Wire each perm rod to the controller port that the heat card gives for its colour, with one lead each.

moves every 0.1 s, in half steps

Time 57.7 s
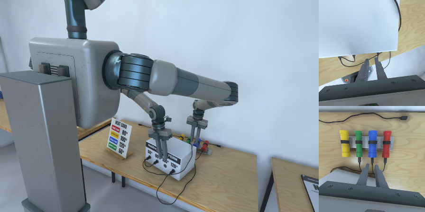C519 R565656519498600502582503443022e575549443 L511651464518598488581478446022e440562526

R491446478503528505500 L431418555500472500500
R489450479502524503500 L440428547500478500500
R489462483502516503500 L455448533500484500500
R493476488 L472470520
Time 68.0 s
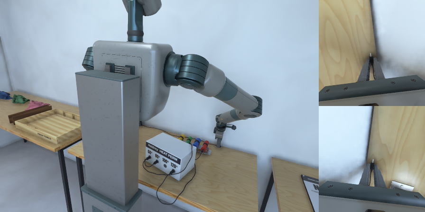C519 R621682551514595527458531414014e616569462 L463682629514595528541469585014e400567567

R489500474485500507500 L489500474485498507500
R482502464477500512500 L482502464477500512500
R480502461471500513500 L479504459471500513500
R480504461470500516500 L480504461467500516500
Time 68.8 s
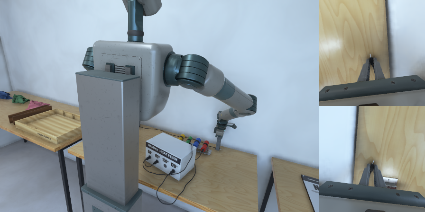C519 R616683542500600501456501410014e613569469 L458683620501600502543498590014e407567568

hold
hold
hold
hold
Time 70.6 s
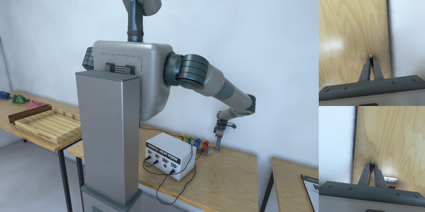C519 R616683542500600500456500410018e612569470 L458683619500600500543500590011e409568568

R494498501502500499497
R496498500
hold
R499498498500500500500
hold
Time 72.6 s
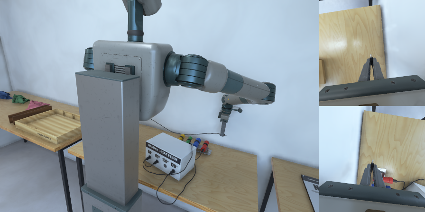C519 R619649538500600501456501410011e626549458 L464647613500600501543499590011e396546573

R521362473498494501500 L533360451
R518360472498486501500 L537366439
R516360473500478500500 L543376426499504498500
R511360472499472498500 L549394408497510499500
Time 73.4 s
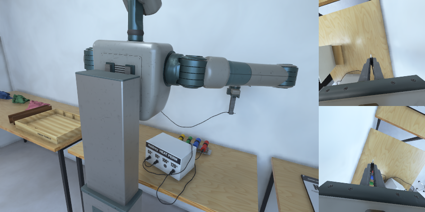C519 R622606530502600501478501402011e634526445 L478613589501600499553500585011e395530575

R446376474500464493500 L551492362480546494500
R421392479501462494500 L542500363477544493500
R398414481501464494500e493454516 L535508363472544494500
R378442486501462494500 L524512360474542495500
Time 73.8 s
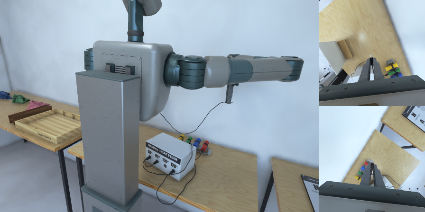C519 R611585526506600503502502400011e634518443 L487612564503599486575507565011e401532576

R366466489501464494500 L515516361472542496500
R360490491501464497500 L505520360476542499500
R359506493499464498500 L498524357477544500500e549538503
R362526494500462500500 L489530354482546502500e558538502
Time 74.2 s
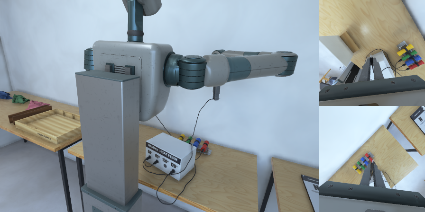C519 R589582524509600505523503403011e632514451 L489616541499596472589514544011e408538577

R368544495500462500500 L482534353487548501500e559540501
R379568495499462503500 L474540356493550500500e564546498
R392588497498464504500 L473542359499550498500e572552495
R409606498498464504500 L474548363506550494500e585556489
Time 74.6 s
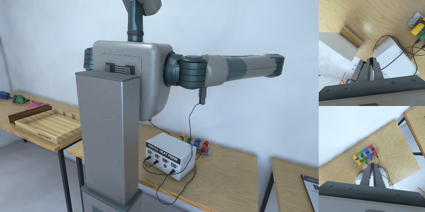C519 R569591524507600506543502410011e627519463 L486622517490595469597516516011e419545576

R419616499498464504500 L481550368511550491500e599558485
R429620499496464505500 L489556377513548487500
R434624501496462505500 L498558383517548485500
R438626503496462505500 L508564391517546482500
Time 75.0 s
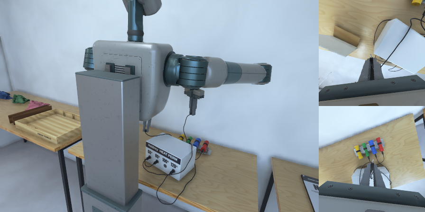C519 R557611524504600504561501421011e622531473 L484631497488597479599510489011e436556573

R439626505496462505500 L518568397518546479500
R442628505495464503500e456576544 L529574402517544478500
R445628506495464503500 L538578406516544476500
R448630507497464502500 L548584411512544478500
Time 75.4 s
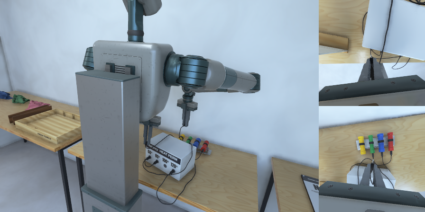C519 R547633526501600501576500435011e615544480 L488644480496600491594501465011e456571562

R450630507497464502500 L557590417511546479500
R451630509498466501500 L563596419507544484500
R456628509500472500500 L565598422503540486500
R465620505502480499500 L559590433502530492500
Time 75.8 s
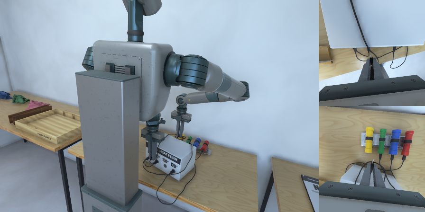C519 R540655527500600499587500451011e606557485 L498659467504600496582495442011e470582549

R476606503503488501500 L550578448500520496500
R487584501 L539562471
R494562499 L528546496
R497536499 L517526508
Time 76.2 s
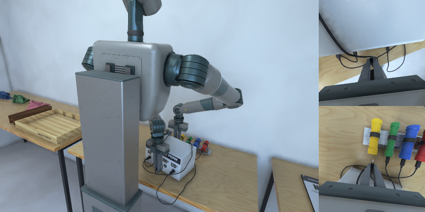C519 R537670528500600500590500456011e601567485 L506671461505600496576493435011e475587541

L505512508499500498500
hold
hold
hold
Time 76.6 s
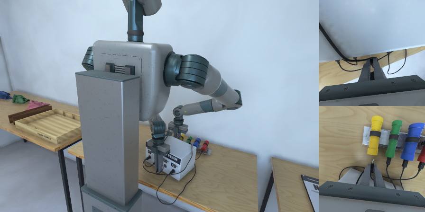C519 R537673528500600500590500456011e600568485 L507672462506600496576493435011e474587542

hold
R497498511 L509498504
R498498523 L520498509
R499496524 L523498514
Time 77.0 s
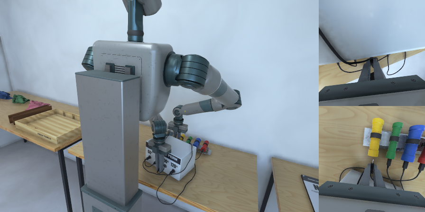C519 R537673530500600500590500456011e600568486 L509672463506600496576493436011e474586542

R501496521 L519500516
R505498516 L515500517502500499500
R506498517 L515500517
R509498522 L517500520505500497500
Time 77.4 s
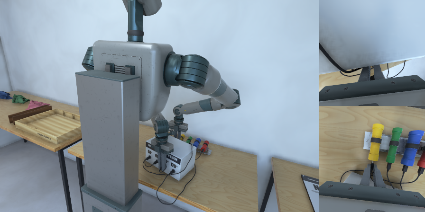C519 R538673533500600500590500456011e599568487 L512673466506600496576493436011e475584543

R512498528503500498500 L519500523506500494500
R515500531 L523500526506500494500
R516500533505500497500 L523500526506500494500
R515500531505500497500 L523500526
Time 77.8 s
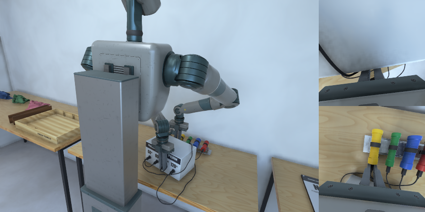C519 R539673536500600500590500456011e598567488 L513673467507600498576493435011e475583544

hold
hold
R510500520 L516500518
R504500510504500500500 L507500507501500497500
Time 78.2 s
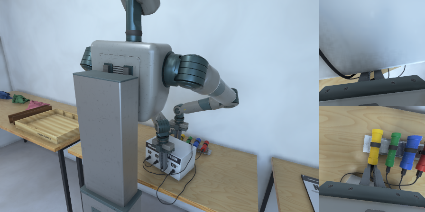C519 R539672536500600500590499456011e597567488 L513673468507600498576493435011e475583544

R498498497503500501500 L499498498500500500500
R497498495500500500500 L497498495
R497498495 L498498497500500500500
R497498495500500500500
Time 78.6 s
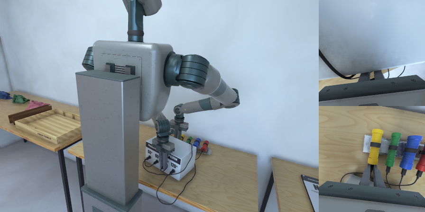C519 R539672536500600500590500456011e598567488 L513673468507600497576493435011e476583544

hold
hold
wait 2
R498498497500500500511 L498498497500500500510
L498498497500500500508
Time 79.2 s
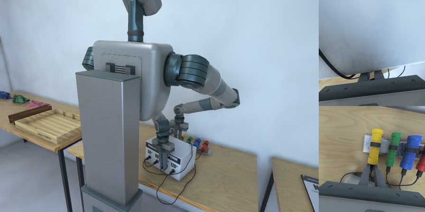C519 R539672535500600500590500456022e598567488 L513673468507600497576493435021e475583544

hold
hold
hold
hold
R496492498 L497486499
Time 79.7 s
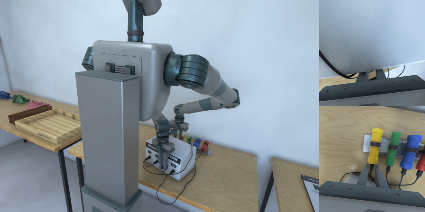C519 R539672535500600500590500456022e598567488 L513672468507600497576493435019e475583544

R496478498 L494462499
R498458497 L491428496
R498440497 L486398497497500499500
R497426499 L483376496492500503512
